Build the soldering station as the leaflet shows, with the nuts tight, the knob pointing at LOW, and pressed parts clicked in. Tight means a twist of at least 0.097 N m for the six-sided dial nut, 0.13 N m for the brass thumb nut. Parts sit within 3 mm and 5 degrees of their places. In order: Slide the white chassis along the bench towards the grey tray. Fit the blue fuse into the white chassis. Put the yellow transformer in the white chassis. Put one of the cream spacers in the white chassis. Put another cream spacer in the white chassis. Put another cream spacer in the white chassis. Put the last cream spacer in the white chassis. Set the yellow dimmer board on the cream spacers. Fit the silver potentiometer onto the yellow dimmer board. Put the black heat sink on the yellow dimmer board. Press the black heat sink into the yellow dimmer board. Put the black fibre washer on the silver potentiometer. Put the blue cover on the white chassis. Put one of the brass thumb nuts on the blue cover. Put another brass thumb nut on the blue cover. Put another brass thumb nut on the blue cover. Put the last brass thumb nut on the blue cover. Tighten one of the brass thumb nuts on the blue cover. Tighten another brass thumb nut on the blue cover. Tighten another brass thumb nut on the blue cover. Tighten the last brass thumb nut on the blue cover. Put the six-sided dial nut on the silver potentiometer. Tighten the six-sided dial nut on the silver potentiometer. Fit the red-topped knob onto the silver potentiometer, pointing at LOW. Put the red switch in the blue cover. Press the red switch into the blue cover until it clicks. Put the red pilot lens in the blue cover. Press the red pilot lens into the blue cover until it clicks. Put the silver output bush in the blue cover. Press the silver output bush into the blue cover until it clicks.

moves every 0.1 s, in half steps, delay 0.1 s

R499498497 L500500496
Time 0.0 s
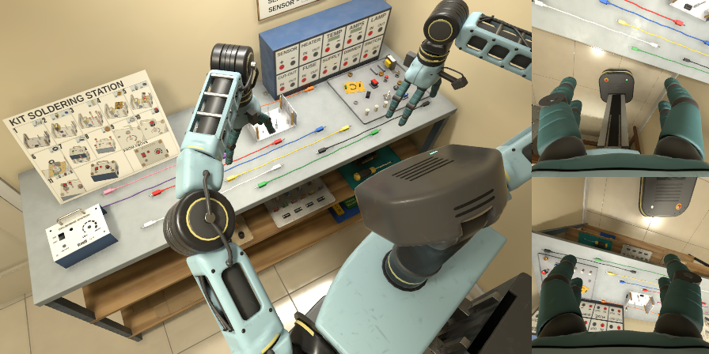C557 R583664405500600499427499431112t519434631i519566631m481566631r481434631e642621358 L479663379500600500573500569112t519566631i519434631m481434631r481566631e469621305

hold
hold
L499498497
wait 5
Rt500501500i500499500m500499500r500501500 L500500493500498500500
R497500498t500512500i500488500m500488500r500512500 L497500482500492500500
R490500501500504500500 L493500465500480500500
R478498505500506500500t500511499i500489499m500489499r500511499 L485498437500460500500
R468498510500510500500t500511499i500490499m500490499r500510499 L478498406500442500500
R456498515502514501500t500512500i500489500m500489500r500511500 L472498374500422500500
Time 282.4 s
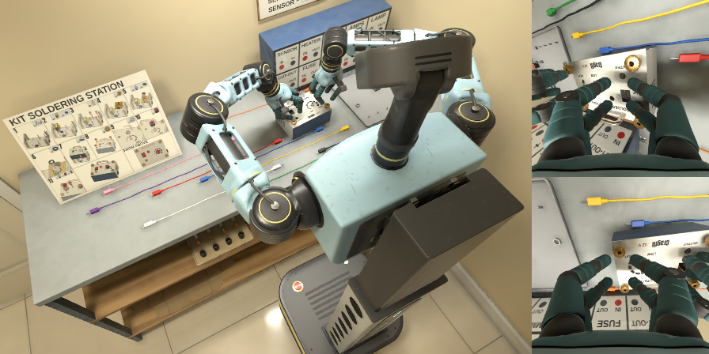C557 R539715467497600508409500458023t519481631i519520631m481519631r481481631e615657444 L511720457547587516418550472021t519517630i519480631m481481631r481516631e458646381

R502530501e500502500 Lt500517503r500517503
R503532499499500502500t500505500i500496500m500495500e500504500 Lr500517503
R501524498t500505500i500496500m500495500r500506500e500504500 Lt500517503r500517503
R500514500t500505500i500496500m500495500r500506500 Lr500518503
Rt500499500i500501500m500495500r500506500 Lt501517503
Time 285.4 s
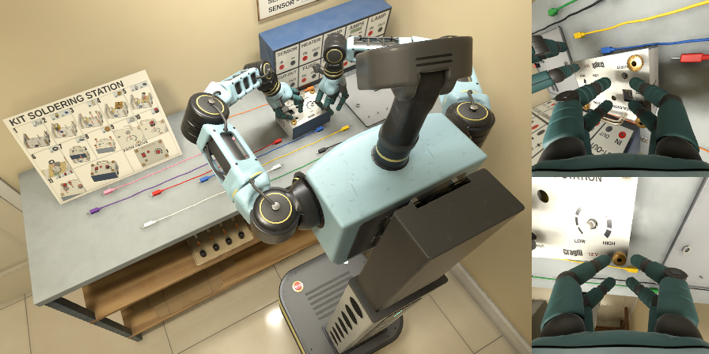C557 R544721459506600494575500567026t519479631i519521631m481517631r481484631e615662444 L511720457547587516418550472024t519519631i519480631m481481631r481520631e458647381

R509502520501350498500e499488502
R503502521501348498500e499488502
R498500522501348498500
R493500522501348498500
R489498521500348500500 Lt500520502
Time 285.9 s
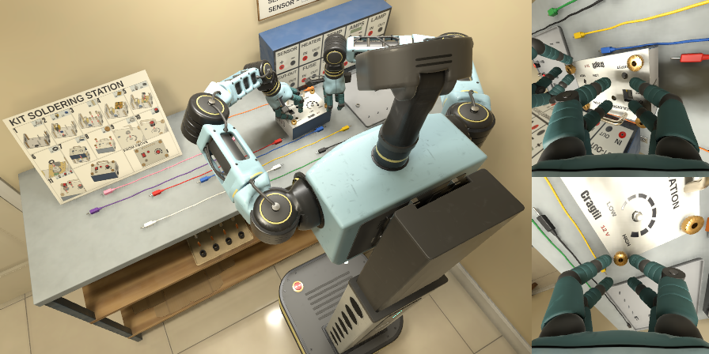C557 R545721463508600502482499598022t519481631i519519631m481518631r481481631e615660444 L511720457547587516418550472024t519519631i519480631m481481631r481520631e458647381

R486500519500348500500t500504501i500496501m500495500r500505500e500494500
R483500516501348498500e500494500
R479502511501348498500t500505500i500496500m500495500r500505500e500494500
R477502507501348498500t500506500i500499500m500495500r500506500e500498500
R476502504501352498500t500506500m500495500r500505500e500498500
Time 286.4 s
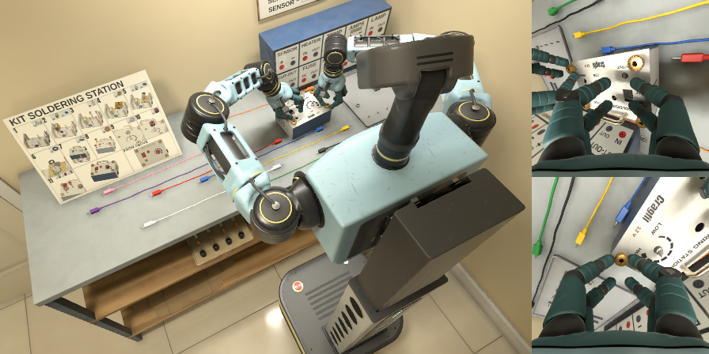C557 R543721467503600508406500534015t519486631i519517632m481514631r481486631e615659444 L511720457547587517418550472024t519520631i519480631m481481631r481520631e458646381

R478500501500372500500t500500499m500495500r500505500e500498500
R484500499500402500500m500495500r500506500e500500500 Lt500519503r500519503
R490502501500456500500t500500499m500495500r500506500e500500500
R499502502500514500500t500503499i500496499m500498499r500502499
R508502503500572500500t500507498i500491497m500494497r500505497
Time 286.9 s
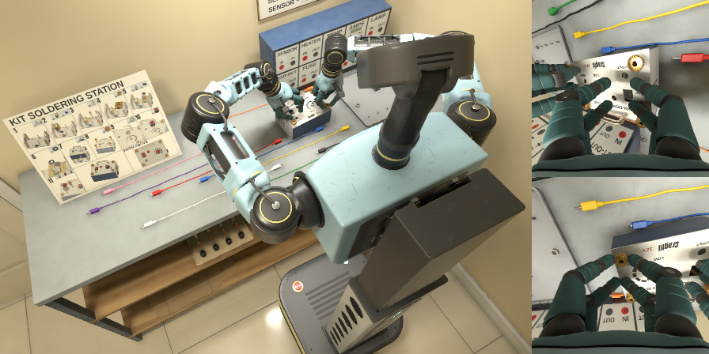C557 R540721467497600508406500467015t519486631i519517632m481507632r481493632e615659444 L511720457547587517418550471024t519520631i519480631m481481631r481520631e458646381

R513502501500612500500t500509497i500487495m500490494r500509494
R517502499500636500500t500509497i500487495m500490495r500510495e497500501
R518502494500646500500t500509497i500487495m500490495r500510495e497500501 Lt500518503r500518503
R518502490500650500500e497500501
R516502486500652500500i500487495e497502501
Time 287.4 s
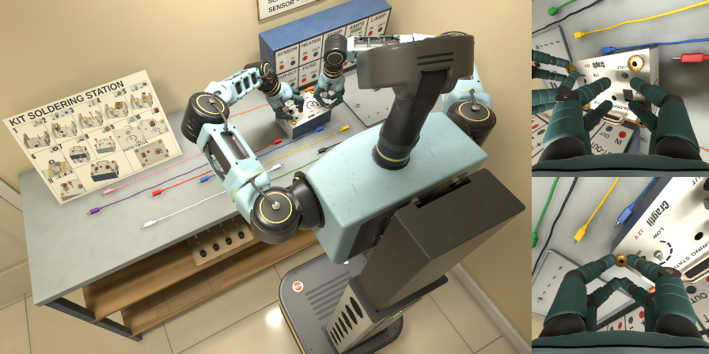C557 R543721466503600508410499544011t519488631i519515631m481506630r481494630e615659444 L511720457547587517418550472024t519520631i519480631m481481631r481520631e458646381

R512502484500652500500
R509502482500652500500
R504502482498652499500
R501502479498652499500e498510499
R497502479500652500500e500504500
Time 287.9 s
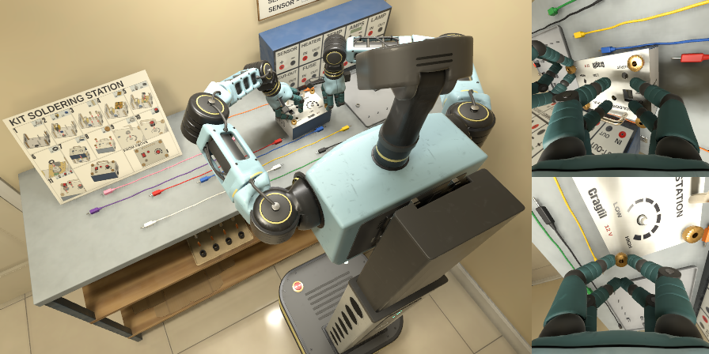C557 R545721463508600501492500600011t519487631i519515631m481506630r481494630e614660444 L511720457547587517418550472024t519520631i519480631m481481631r481520631e458646381

R493502481500652500500
R489502484500652500500 Lr500518503
R486500484498650499500t500507497i500490496m500492496r500508496
R486502489498630499500t500502499i500497499m500497499r500503499
R488502493498600499500t500499500i500501500m500501500r500499500
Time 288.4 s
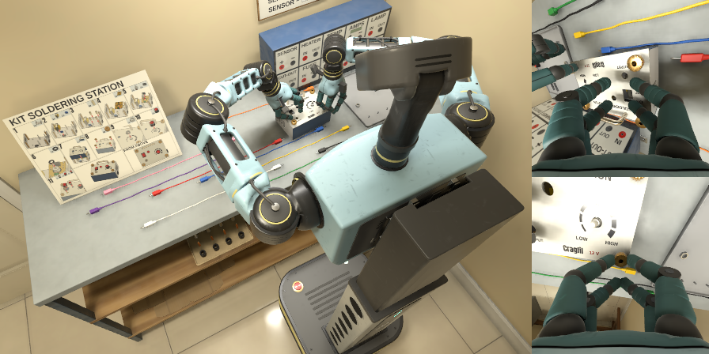C557 R543721459505600493581500558012t519487631i519515631m481506630r481494630e614662444 L511720457547587517418550472024t519520631i519480631m481481631r481520631e458647381

R495500497500544500500t500497500i500504500m500503500r500497500e503496499
R502498501500486500500t500496500i500506500m500505500r500495500
R507498507500428500500t500495499i500506500m500510500r500490500
R513500510500388500500i500501500
R512500515500364500500t500499500m500507501r500493501
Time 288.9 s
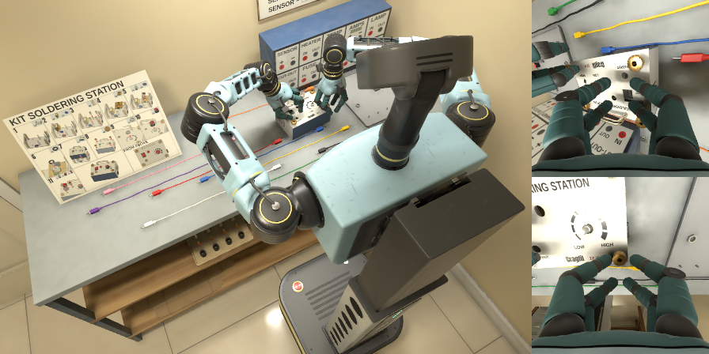C557 R543721459505600493585500552023t519481631i519521631m481513630r481487631e614662444 L511720457547587517418550472024t519520631i519480631m481481631r481520631e458646381

R513500517501354498500i500498500e499488502
R506500520501350498500
R503500521501350498500t500501500
R498500522500348500500m500501500r500499500
R495502523500348500500
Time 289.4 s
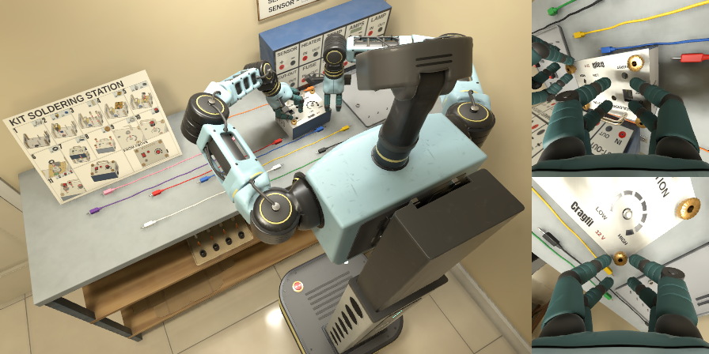C557 R545721462508600500503499600022t519481631i519519631m481518631r481482631e614661444 L511720457547587517418550471024t519520631i519480631m481481631r481520631e458646381

R490500520501348498500e500494500
R486500519501348498500t500505500i500495500m500495500r500506500e500492500
R482500514501348498500r500506500e497492501
R478502512501348498500t500505500i500495500m500495500r500506500e500494500
R477502507501348498500i500501500m500495500r500506500e500496500
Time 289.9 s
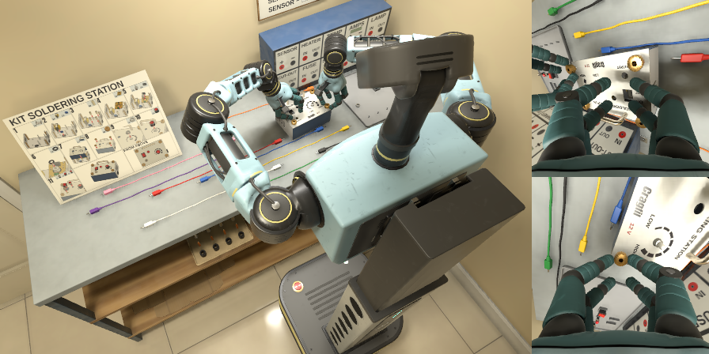C557 R543721466504600508415499553015t519485631i519517631m481515631r481486631e615660444 L511720457547587517418550471024t519520631i519480631m481481631r481520631e458646381

R476502504500352500500t500499500m500495500r500506500e500498500
R480502502500372500500t500499500m500495500r500506500e500498500
R484500499500398500500m500495500r500506500e500500500
R489500498501434498500m500495500e500500500
Rt500503499i500496499m500497499r500503499e500500500
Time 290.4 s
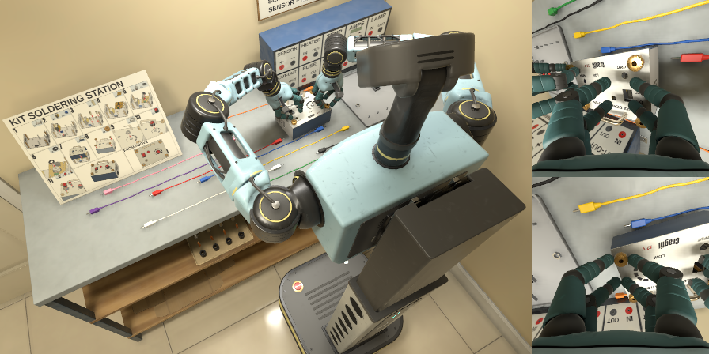C557 R540721467497600508405499468017t519484631i519518631m481508631r481494632e615659444 L511720457547587517418550471024t519520631i519480631m481481631r481520631e458646381

Rt500507498i500490497m500492496r500508496 Lt500518504
Rt500505500i500495500m500496499r500502499
R497500501500498500500t500501499i500497499m500496498r500505498 Lr500518503
Rt500504498i500492497m500491496r500509496
Rt500508496i500487494m500486493r500514493
R499502502500504500500r500514493 Lt500518503
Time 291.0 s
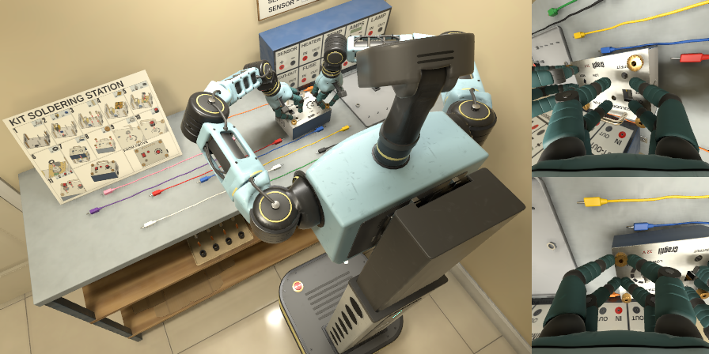C557 R539721467496600508409500458012t519486631i519515631m481507631r481495631e615659444 L511720457547587516418550472023t519519632i519480631m481481631r481520631e458646382

R502502501500524500500i500488495r500514493
R503502502500550500500
R508502503498586499500
R513502501497616501500e494502501 Lt500519502r500517503
R517502499499636502500e497500501
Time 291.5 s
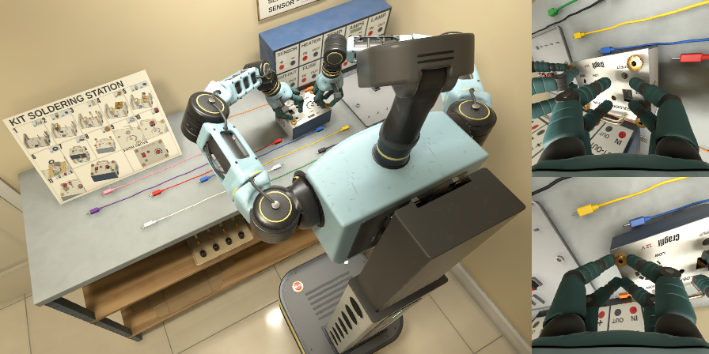C557 R540721467499600509401500487012t519487630i519515630m481506631r481495631e615659444 L511720457547587516418550472023t519519632i519480631m481481631r481520631e458646382

R518502494500646500500e500500500
R517502492500650500500e497502501
R515502488500652500500e497504501
R512502484500652500500e497504501
R509502482500652500500e497504501
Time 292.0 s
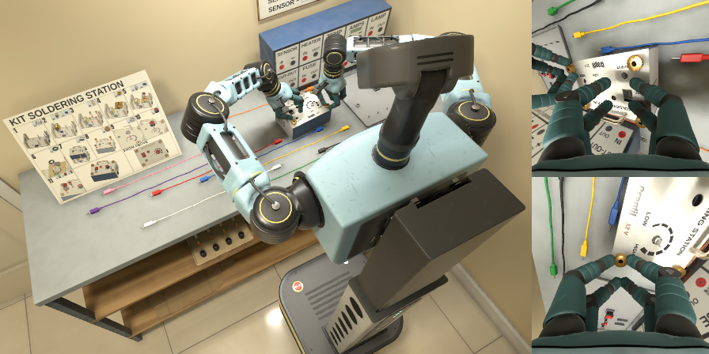C557 R544721465506600506435500576011t519487630i519515630m481506631r481495631e614660444 L511720457547587517418550471024t519519631i519480631m481481631r481520631e458646381

R504502479500652500500
R499502478500652500500
R495502478500652500500
R491502480498652499500
R487502483498652499500e498508499
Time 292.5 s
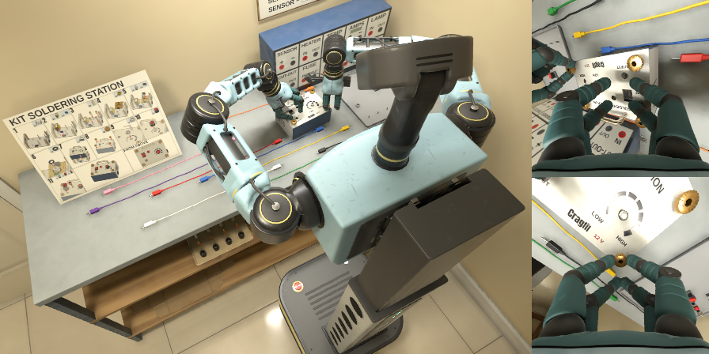C557 R545721461508600498533500595011t519487630i519515630m481506631r481495631e614661444 L511720457547587517418550471024t519519631i519480631m481481631r481520631e458646381

R483502485498648499500t500506498i500491497m500490495r500510495e501506498
R484502488500630500500t500502499i500497499m500497498r500504498e500500500
R486502492500600500500t500499500i500501500m500501500r500499500
R495500497500544500500t500497500i500503500m500503500r500497500
R502498501500486500500t500495500i500505500m500505500r500495500
